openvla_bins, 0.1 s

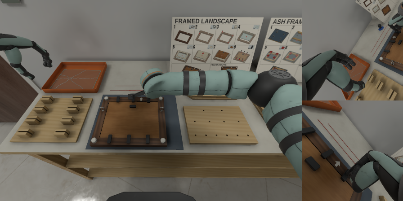R -10 -14 582, 0 63 78, -9 -78 62, 0, tips 18 37 68, 15 37 104, 5 37 62. L -319 -89 368, 0 63 78, -30 74 -60, 44, tips 12 -11 104, 18 -68 105, 3 -68 105. Base. Head 0 41. Camera 1330, 0 -63 -77

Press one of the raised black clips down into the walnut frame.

129 124 124 128 128 128 0 128 128 128 127 129 129 128 128 128 128 128 128 128 128 128 140 128 128 128 128 128 128 128 128 128 128 128 128 128 128
